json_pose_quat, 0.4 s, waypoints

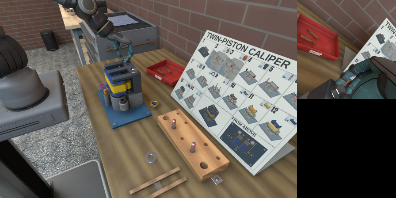R 434 -9 175, -1 0 -100, 94 -34 -1, 4, tips 11 32 103, 24 51 105, 4 45 104. Base. Camera 252 -619 457, 33 72 -62, 90 -44 -3
{"arm": {"position": [0.434, -0.009, 0.175], "rotation": [0.005, -0.820, -0.573, 0.003], "gripper": 0.004, "thumb": [0.011, 0.032, 0.103], "index": [0.024, 0.051, 0.105], "middle": [0.004, 0.045, 0.104]}, "base": [0.000, 0.000, 0.000]}

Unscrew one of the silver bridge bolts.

{"arm": {"position": [0.437, -0.009, 0.176], "rotation": [0.003, -0.635, -0.773, 0.001], "gripper": 0.000, "thumb": [0.020, 0.050, 0.095], "index": [0.017, 0.035, 0.099], "middle": [0.005, 0.046, 0.104]}}
